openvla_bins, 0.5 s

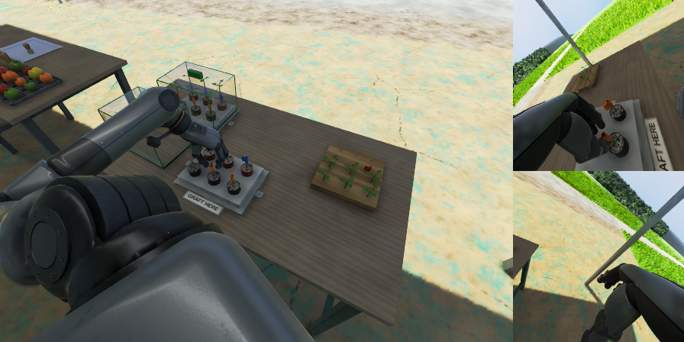R 552 102 80, 0 64 77, 78 -48 40, 96, tips 17 -13 122, 29 106 123, 6 107 125, -18 107 121. L -132 -23 690, 2 65 76, -100 4 -1, 18, tips 17 -30 124, 25 -64 125, 6 -64 125, -13 -41 65. Base. Head 52 50. Camera 1446, 0 -64 -77

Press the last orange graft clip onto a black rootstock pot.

128 128 128 128 128 128 255 128 128 128 128 128 128 128 128 128 128 128 128 194 114 122 128 105 101 47 128 128 128 128 128 128 128 128 128 128 129 129 128 128 128 128 128
